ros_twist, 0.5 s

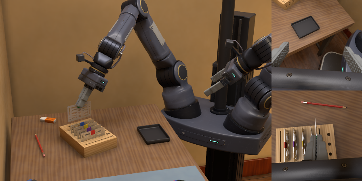R 594 -295 986, 53 -23 -82, -40 -92 0, 1. L 363 103 1062, 12 -74 -67, -98 -21 6, 110. Camera 1743 634 1644, -79 -48 -38, -52 85 0

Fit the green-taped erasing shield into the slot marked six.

right_twist: {linear: {x: -0.004, y: -0.010, z: -0.053}, angular: {x: 0.00, y: 0.00, z: 0.00}}
right_gripper: {position: 0.000}
left_twist: {linear: {x: 0.000, y: 0.000, z: 0.000}, angular: {x: 0.00, y: 0.00, z: 0.00}}
left_gripper: {position: 0.110}
